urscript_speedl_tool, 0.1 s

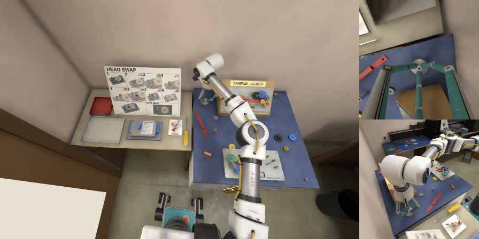R 158 810 576, 0 100 0, 74 0 68, 13, tips 0 -12 199, 11 6 199, -12 7 199. Base. Camera 830, 0 88 47, 100 0 0

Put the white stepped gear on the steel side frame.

speedl(in_tool([-0.020, -0.011, -0.063, 0.01, 0.00, -0.09]), a=5)
rq_move(254)
set_thumb([0.000, 0.000, 0.000])
set_index([0.000, 0.000, 0.000])
set_middle([0.000, 0.000, 0.000])
set_base([0.000, 0.000, 0.00])
